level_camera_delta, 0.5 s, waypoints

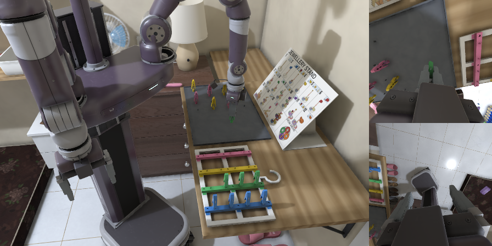R -251 531 411, 0 100 0, -88 0 -47, 94. L 186 695 912, 0 100 0, -36 0 -93, 11. Base. Camera 802, -2 63 77, 100 3 0

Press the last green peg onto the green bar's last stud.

R500500500500499500500 L538491388500545500489 B500500499
